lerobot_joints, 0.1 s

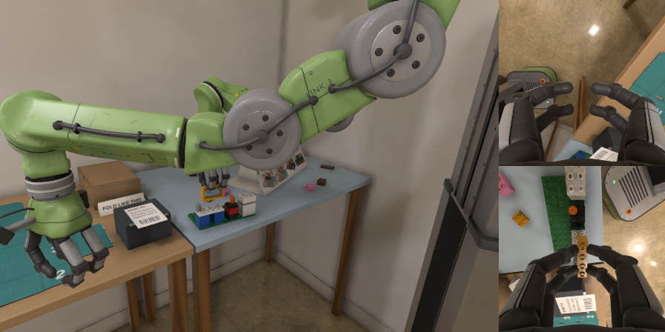R joints -19 7 26 69 135 127 10, 505 -50 130, 0 0 -100, -81 59 0, 9, tips 18 -11 146, 18 14 145, -18 13 146, -18 -12 145. L joints 20 15 29 52 140 118 -62, 541 366 123, -1 0 -100, 100 -4 -1, 23, tips 19 19 130, 18 -20 130, -18 -19 131, -18 19 131. Torso joints 839. Base. Camera 126 629 467, 35 -88 -34, -92 -38 3
{"right_j1.pos": -19.1, "right_j2.pos": 6.9, "right_j3.pos": 25.6, "right_j4.pos": 69.1, "right_j5.pos": 135.2, "right_j6.pos": 126.7, "right_j7.pos": 10.1, "right_grip.pos": 7, "right_thumb_x.pos": 18.3, "right_thumb_y.pos": -10.8, "right_thumb_z.pos": 145.6, "right_index_x.pos": 18.4, "right_index_y.pos": 14.1, "right_index_z.pos": 145.4, "right_middle_x.pos": -18.4, "right_middle_y.pos": 12.6, "right_middle_z.pos": 145.7, "right_ring_x.pos": -18.4, "right_ring_y.pos": -12.3, "right_ring_z.pos": 145.5, "left_j1.pos": 20.1, "left_j2.pos": 14.7, "left_j3.pos": 28.5, "left_j4.pos": 51.8, "left_j5.pos": 140.4, "left_j6.pos": 117.5, "left_j7.pos": -61.6, "left_grip.pos": 18, "left_thumb_x.pos": 18.5, "left_thumb_y.pos": 19.3, "left_thumb_z.pos": 130.4, "left_index_x.pos": 18.4, "left_index_y.pos": -19.7, "left_index_z.pos": 130.2, "left_middle_x.pos": -18.4, "left_middle_y.pos": -19.0, "left_middle_z.pos": 130.5, "left_ring_x.pos": -18.4, "left_ring_y.pos": 19.3, "left_ring_z.pos": 130.7, "t1.pos": 839.1, "forward.pos": 0.0, "left.pos": 0.0, "turn_left.pos": 0.0}

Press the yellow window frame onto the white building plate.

{"right_j1.pos": -19.0, "right_j2.pos": 7.6, "right_j3.pos": 22.8, "right_j4.pos": 68.2, "right_j5.pos": 137.9, "right_j6.pos": 122.1, "right_j7.pos": 12.8, "right_grip.pos": 0, "right_thumb_x.pos": 18.3, "right_thumb_y.pos": 15.6, "right_thumb_z.pos": 129.8, "right_index_x.pos": 18.4, "right_index_y.pos": -22.8, "right_index_z.pos": 122.4, "right_middle_x.pos": -18.4, "right_middle_y.pos": -24.9, "right_middle_z.pos": 121.3, "right_ring_x.pos": -18.4, "right_ring_y.pos": 25.3, "right_ring_z.pos": 121.8, "left_j1.pos": 20.1, "left_j2.pos": 15.0, "left_j3.pos": 28.4, "left_j4.pos": 51.6, "left_j5.pos": 140.5, "left_j6.pos": 117.3, "left_j7.pos": -61.5, "left_grip.pos": 18, "left_thumb_x.pos": 18.5, "left_thumb_y.pos": 19.4, "left_thumb_z.pos": 130.4, "left_index_x.pos": 18.4, "left_index_y.pos": -19.2, "left_index_z.pos": 130.3, "left_middle_x.pos": -18.4, "left_middle_y.pos": -18.8, "left_middle_z.pos": 130.1, "left_ring_x.pos": -18.4, "left_ring_y.pos": 19.3, "left_ring_z.pos": 130.0, "t1.pos": 839.2, "forward.pos": 0.0, "left.pos": 0.1, "turn_left.pos": 0.0}
